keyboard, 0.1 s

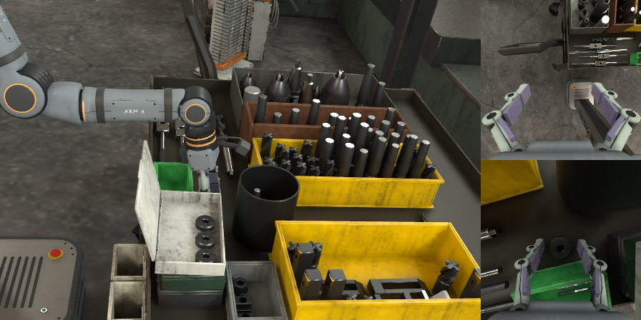R 28 768 975, 23 97 -4, -15 -1 -99, 62. L -198 333 1579, 30 95 -1, 10 -4 -99, 106. Camera 793, 7 56 83, 99 -12 0

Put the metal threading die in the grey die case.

-
